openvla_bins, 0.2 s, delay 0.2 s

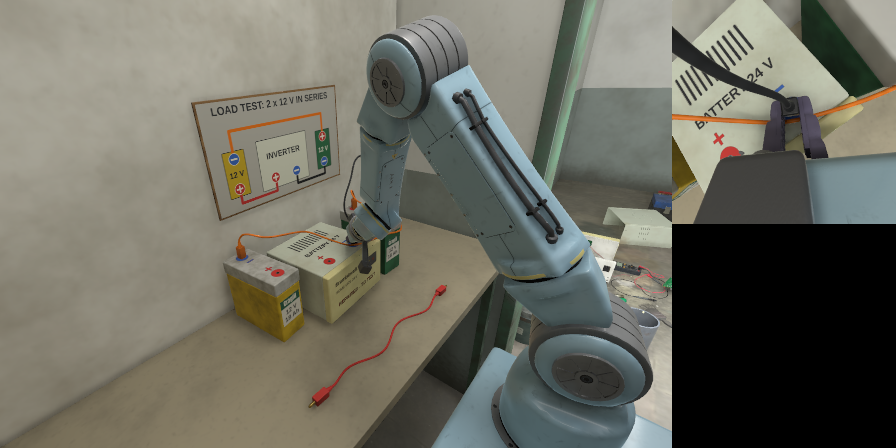R 40 38 859, -25 28 93, 93 -21 31, 15. Base. Camera 576, -6 -90 -44

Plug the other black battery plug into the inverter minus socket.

128 127 127 128 128 128 0 128 128 128
